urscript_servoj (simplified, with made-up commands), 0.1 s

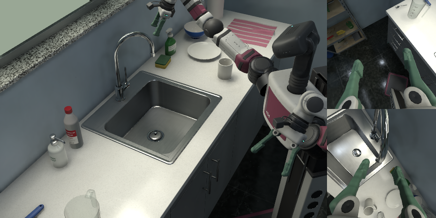R joints 82 83 29 -146 108 -44, 435 -618 1273, 39 -16 -91, -10 -99 12, 60. L joints 44 135 127 -64 79 68, 300 297 1282, 61 23 -76, 45 -89 9, 100. Torso joints 780. Camera 780 993 2163, -17 -75 -64, -97 25 -3
right: servoj([1.4242, 1.4483, 0.5019, -2.5540, 1.8894, -0.7762])
right: rq_move(102)
left: servoj([0.7679, 2.3500, 2.2205, -1.1119, 1.3762, 1.1797])
left: rq_move(0)
set_torso([0.780])

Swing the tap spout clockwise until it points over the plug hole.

right: servoj([1.4089, 1.4483, 0.5120, -2.5418, 1.8865, -0.7680])
